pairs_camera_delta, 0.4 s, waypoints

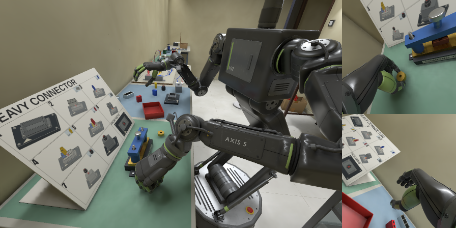R -153 -171 805, -59 75 30, -72 -33 -61, 51, tips 15 14 124, 21 80 126, 4 80 125, -12 81 122, -27 83 110. L -60 210 454, -3 86 51, 95 -14 28, 12, tips 15 -29 124, 15 -67 125, 7 -45 62, -10 -43 56, -22 -42 51. Base. Camera 427, 2 -86 -51

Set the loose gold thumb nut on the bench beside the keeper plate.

R: position x=+0 y=+0 z=+0 rotation rx=-0.1 ry=+0.0 rz=-0.1 grip=+1 thumb thumb_x=+0 thumb_y=+0 thumb_z=+0 index index_x=+0 index_y=+0 index_z=+0 middle middle_x=+0 middle_y=+1 middle_z=+0 ring ring_x=+0 ring_y=+0 ring_z=+0 | L: position x=+0 y=+0 z=+0 grip=+4 thumb thumb_x=+0 thumb_y=+4 thumb_z=+0 index index_x=+0 index_y=-3 index_z=+0 middle middle_x=+0 middle_y=+0 middle_z=+0 ring ring_x=+0 ring_y=+0 ring_z=+0 little little_x=+1 little_y=+1 little_z=+0 | base forward=+0 left=+0 turn_left=+0.0
